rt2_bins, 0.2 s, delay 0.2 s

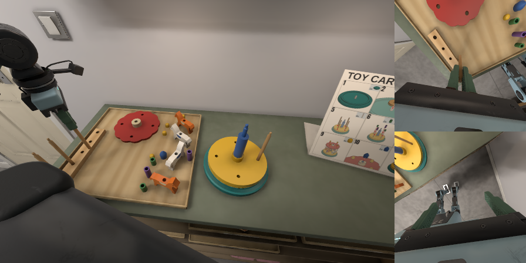R 300 -246 364, 0 0 -100, 0 -100 0, 110. L 344 500 174, 0 1 -100, -49 -87 -1, 9. Base. Head 23 46. Camera 176 32 490, 64 27 -72, 39 -92 0

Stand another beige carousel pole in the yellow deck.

0 128 128 128 128 128 128 0 136 87 130 128 128 128 255 128 128 128 128 128
